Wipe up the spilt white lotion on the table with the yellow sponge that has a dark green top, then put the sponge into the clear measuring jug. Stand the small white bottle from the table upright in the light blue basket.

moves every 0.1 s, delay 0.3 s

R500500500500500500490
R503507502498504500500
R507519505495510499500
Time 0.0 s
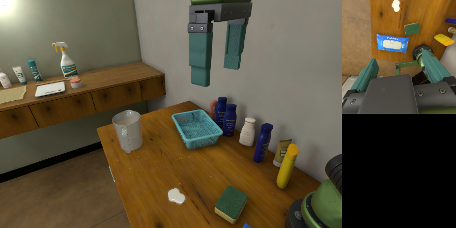C530 R516525326500600500566500575094e585501314

R511528507493514499500
R513531508492516499500
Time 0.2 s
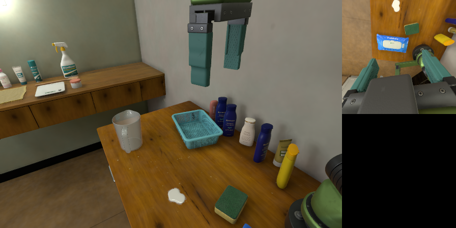C530 R516525326500600500567500575094e585501314

R513532508491517499500
R512532508491517499500
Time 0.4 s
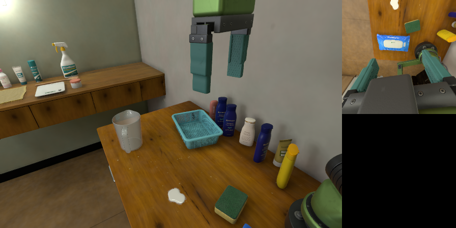C530 R519532328500600494575504566084e590501314

R512532508491517499500
R513532509491517499500
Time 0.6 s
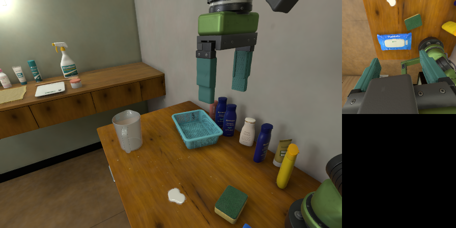C530 R522539329499599487583508556084e593501313

R512532509492517499500
R512532508492517499500
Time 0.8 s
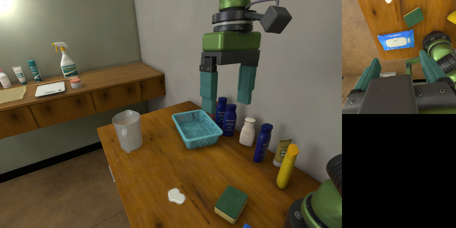C530 R524544331498598482588510547084e595501313

R512532508491517499500
R512532509491517499500
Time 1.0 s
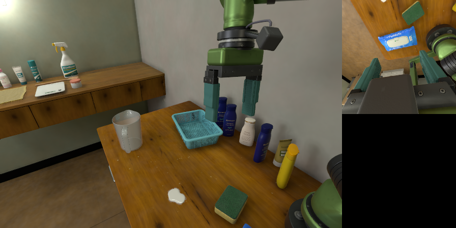C530 R527553333495597475594513531084e598502311

R512532509492517499500
R512532509492517499500
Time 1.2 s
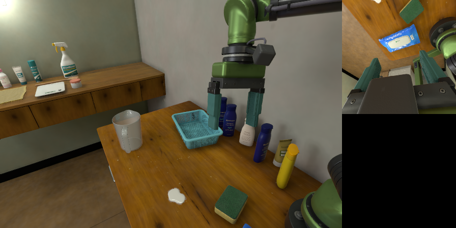C530 R529558334493595470597514521084e599502311

R511532509492517499500
R511532510491517499500
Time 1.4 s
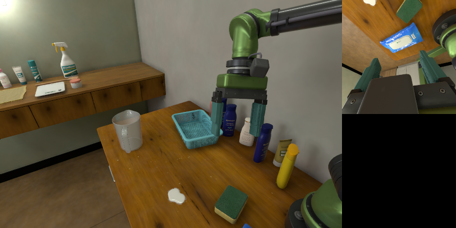C530 R532565336489593465599514508084e600502310

R511532510491517499500
R511532510492516499500
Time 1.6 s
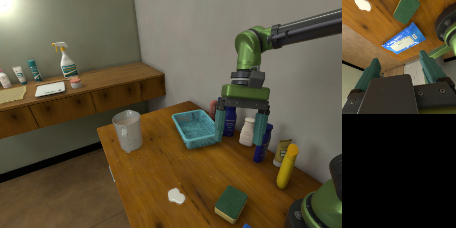C530 R535574338484590460599514491084e599502310

R511532509492517499500
R511532509492517499500
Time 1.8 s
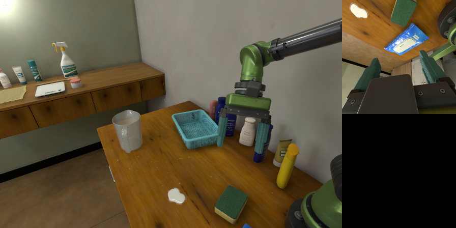C530 R537581340479587456597512477084e597502311

R511532510492517499500
R511531510491517499500
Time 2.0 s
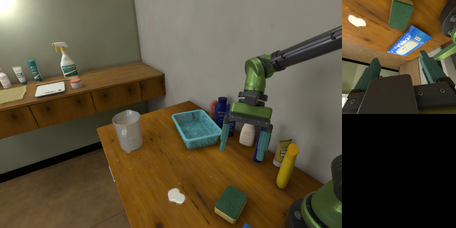C530 R539586342475585454594511468084e596501312

R511529510492516499500
R510527509493514499500
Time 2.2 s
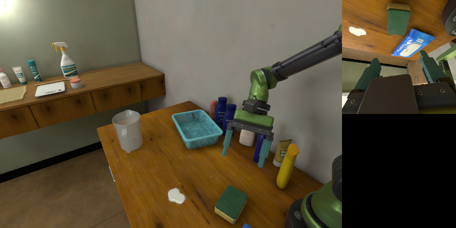C530 R541593344469582452589508455084e592501315

R507519506496509499500
hold
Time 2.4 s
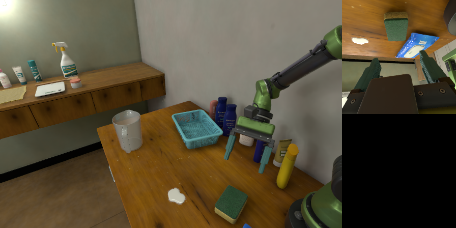C530 R544600346463579451583504444084e587501319

R500501501500501500500
hold
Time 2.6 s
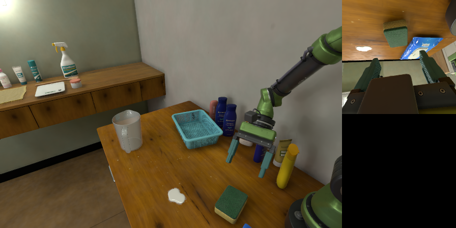C530 R546605347459577451577500436084e582502325

hold
R496508495
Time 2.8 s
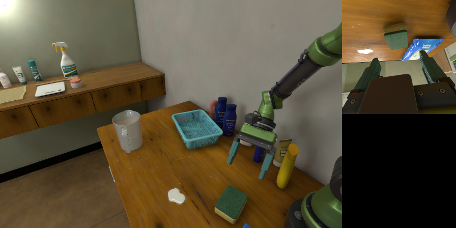C530 R546606348458577451576500435084e581503327

R490522489
R487534487
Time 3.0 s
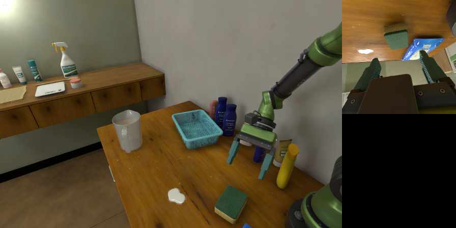C530 R546606348458577451576500435084e581503327

R490542489
R494540492
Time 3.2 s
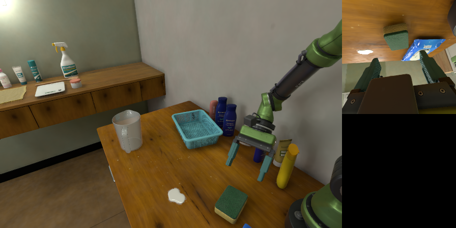C530 R545609346458577451576500435084e580503327

R497531496
R499518499
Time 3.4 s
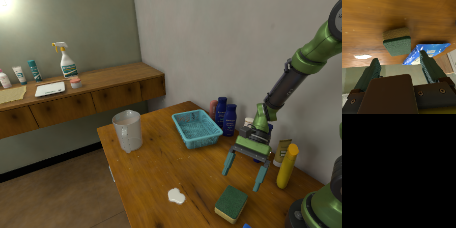C530 R542619343458576451576500435084e570507336

R500508500
hold
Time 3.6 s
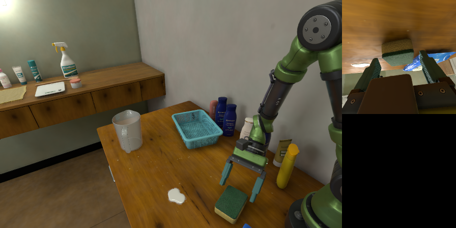C530 R541625342458576451576500435084e567509339

hold
R500499500500500500462
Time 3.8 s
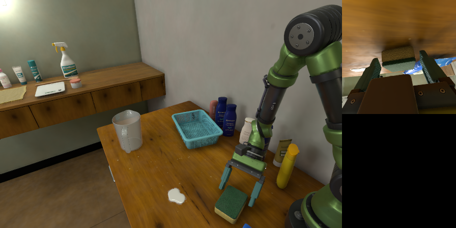C530 R541628342458577451576500435084e563511343

hold
hold
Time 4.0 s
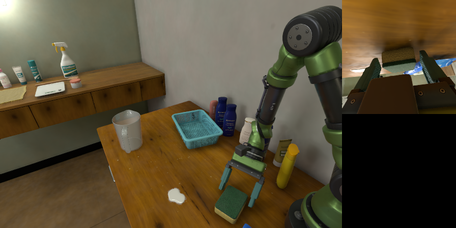C530 R541629342458577451576500435084e563512343

hold
hold
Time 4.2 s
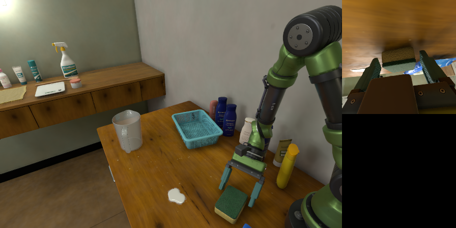C530 R541629342458577451576500435084e563512343

hold
hold
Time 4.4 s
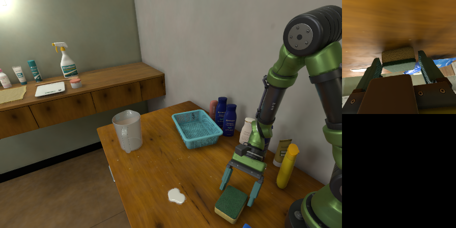C530 R541629342458577451576500435071e563512343

hold
hold
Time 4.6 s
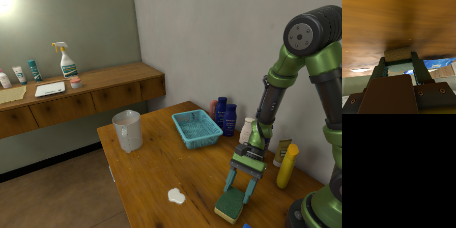C530 R541628342458577451576500435047e563512343

hold
R501488501500493500500
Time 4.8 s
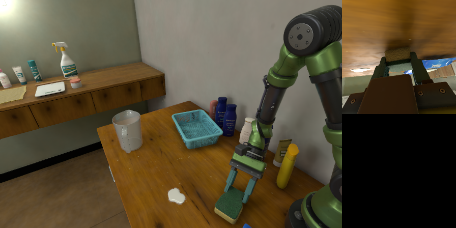C530 R541628342458577451576500435047e563511343

R500476503500486500500
R492474505500483500500
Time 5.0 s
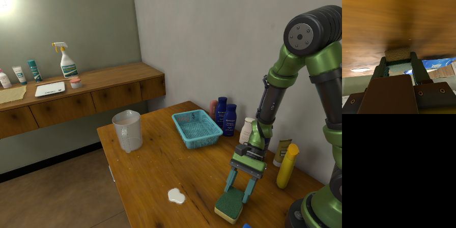C530 R541628342458577451576500435047e563511343

R482478505500482500500
R474485505500481500500
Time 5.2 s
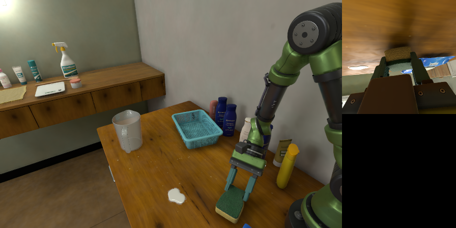C530 R541625342461577449580500440047e564511342

R470492506500481500500
R469498506500482500500e473513505
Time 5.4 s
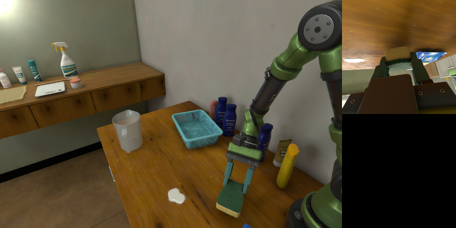C530 R539620344468577444587500451047e566508338

R469501505500482500500
R468503505500482500500
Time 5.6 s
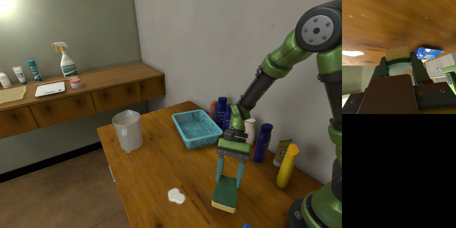C530 R533617345477577440593500464047e564509337

R468503505500482500500
R469504506500482500500
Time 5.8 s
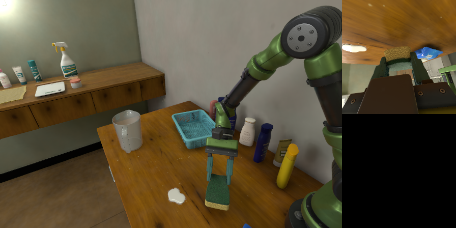C530 R526616347486577438597500477047e559511338

R469504506500481501500
R468504506500481501500
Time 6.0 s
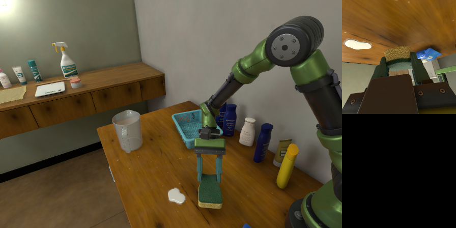C530 R519617348495577436600500491047e553515340

R468504506500482500500
R469504506500482500500
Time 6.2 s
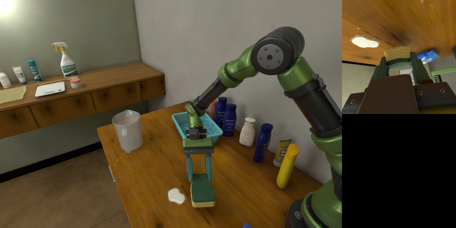C530 R513618350504577436600499505047e548519342

R469504506500482501500
R471503506500484501500
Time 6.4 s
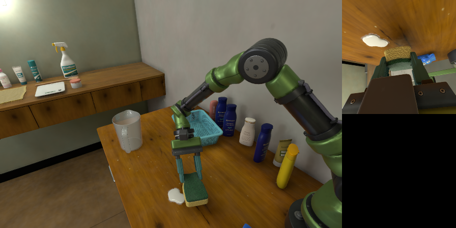C530 R506619351513577437598500519047e542524344

R476503506500486500500
R486502504500492500500
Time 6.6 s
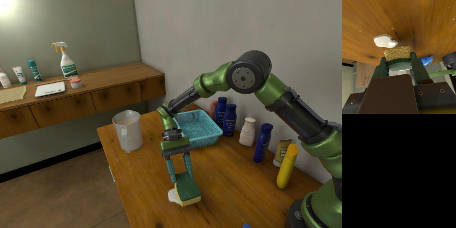C530 R498620353523577440593500536047e535533346

hold
hold
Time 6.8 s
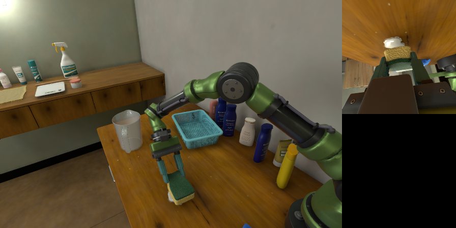C530 R493620354528577442590500543047e533536347

hold
R500511500501500501500
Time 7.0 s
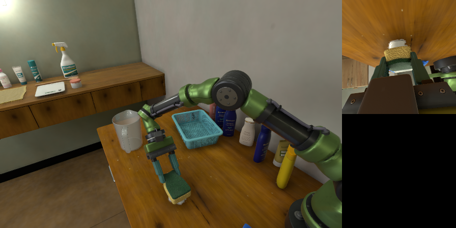C530 R491621355531576443588500548047e530541348

R500521500503500502500
R500522499503500502500
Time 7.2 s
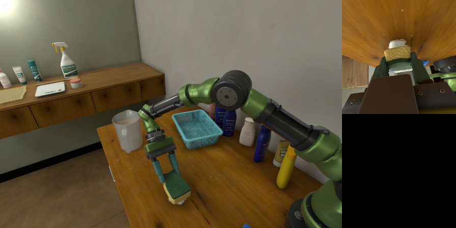C530 R491621355531576443588500548047e530541348

R500516500
R499509502
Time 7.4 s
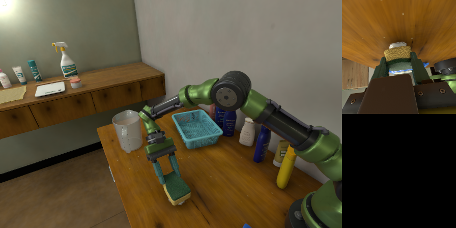C530 R491625355530578445588500548047e529542348

R497503504501500500500
R497502501
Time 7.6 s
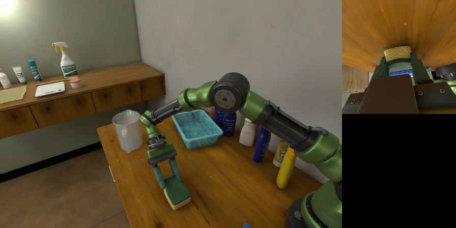C530 R491628355529579446588500548047e529542348

R498501497
R501501494
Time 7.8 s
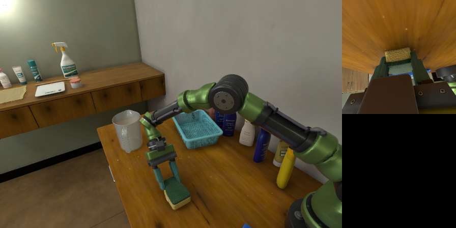C530 R491629355529579446588500548047e528544348

R505501493
R507501496
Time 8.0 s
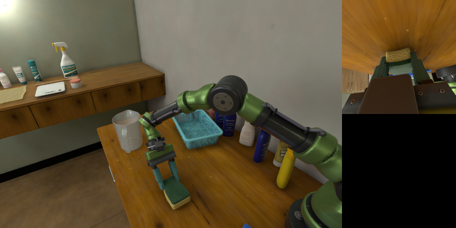C530 R490629355529579447588500548047e528544348

R506501501
R503501506
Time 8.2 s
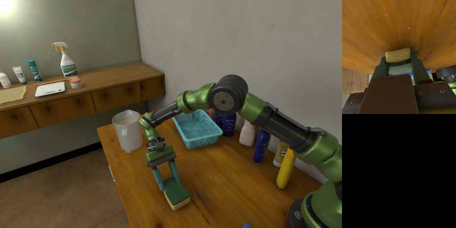C530 R491629354529579447588500548047e528543347

R500501510500500500500
R496501509
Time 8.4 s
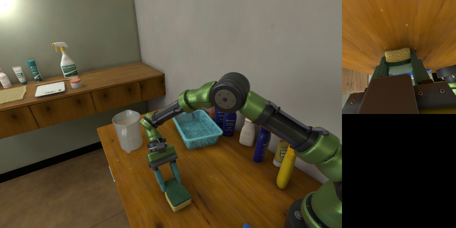C530 R492629353529579447588500548047e529542347

R493501506
R493500500
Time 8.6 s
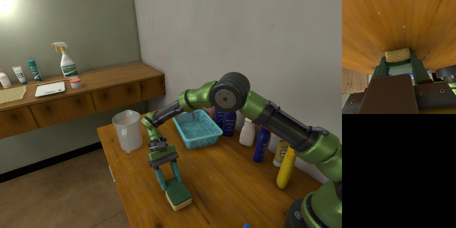C530 R492629355529579446588500548047e529542347

R495501495
R498501491
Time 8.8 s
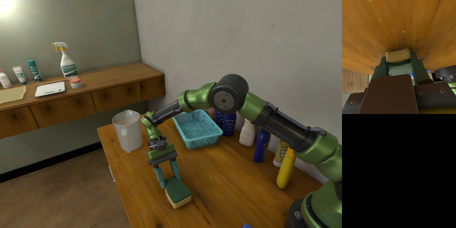C530 R491629357529579446588500548047e529544349

R503501489
R507500490
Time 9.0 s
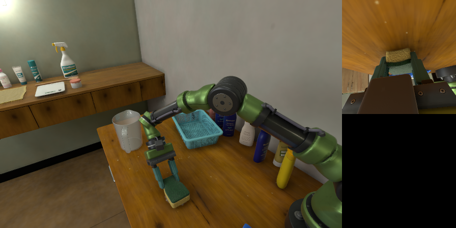C530 R490629356529579447588500548047e528545348

R510500494
R511500500
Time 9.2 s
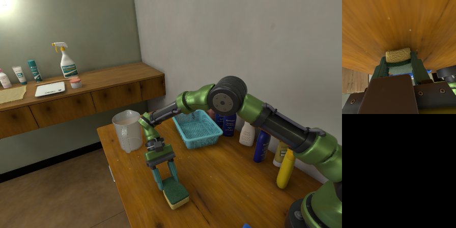C530 R490629354529579447588500548047e528544348

R510500507
R505500515
